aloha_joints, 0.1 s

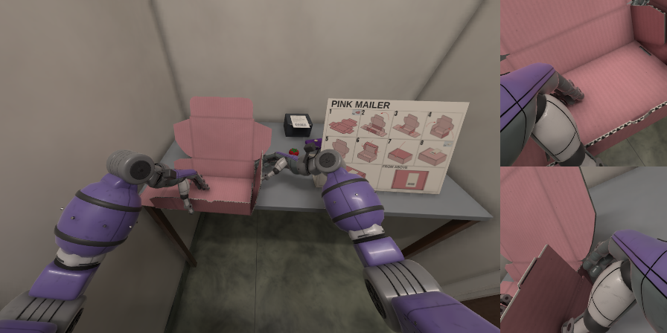R joints 62 14 -18 79 70 -65 29, 589 -5 68, -25 86 -44, 97 18 -19, 73, tips 14 5 124, 19 95 124, 4 92 125, -12 92 122. L joints 46 31 -7 111 47 -88 22, 490 188 32, -20 -31 -93, -98 14 17, 92, tips 16 6 123, 21 -101 126, 4 -103 125, -13 -103 121. Torso joints 371. Base. Head 4 44. Camera 182 3 475, 72 5 -69, 6 -100 0
[0.812, 0.538, -0.130, 1.944, 0.816, -1.544, 0.382, 0.96, 0.016, 0.006, 0.123, 0.021, -0.101, 0.126, 0.004, -0.103, 0.125, -0.013, -0.103, 0.121, 1.083, 0.245, -0.312, 1.380, 1.218, -1.129, 0.498, 0.77, 0.014, 0.005, 0.124, 0.019, 0.095, 0.124, 0.004, 0.092, 0.125, -0.012, 0.092, 0.122, 0.371, 0.000, 0.000, 0.000, 0.061, 0.765]

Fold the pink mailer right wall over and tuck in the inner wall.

[0.824, 0.526, -0.148, 1.867, 0.836, -1.564, 0.376, 0.96, 0.016, 0.005, 0.124, 0.021, -0.103, 0.125, 0.004, -0.103, 0.126, -0.023, -0.104, 0.123, 1.069, 0.238, -0.303, 1.419, 1.232, -1.146, 0.564, 0.76, 0.016, 0.003, 0.124, 0.022, 0.090, 0.126, 0.004, 0.092, 0.125, -0.012, 0.092, 0.122, 0.371, 0.000, 0.000, 0.001, 0.061, 0.766]
